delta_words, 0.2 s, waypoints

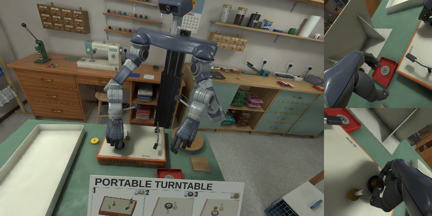R -129 573 481, -1 100 0, 24 0 -97, 13, tips 17 27 106, 18 67 107, 6 43 72, -10 40 63, -21 38 57. L 144 483 437, 0 100 0, 53 0 85, 60, tips 15 -9 124, 24 -84 125, 6 -85 125, -10 -40 66, -22 -39 60. Base. Camera 634, 8 56 82, 99 -14 0

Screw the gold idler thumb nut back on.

R near 1 ccw 27 open 1t500501500i500499500m500500501r500500502l500500501 L right 0 open 1t500500500i500500500m500500500r500500500l500500499 B500500500
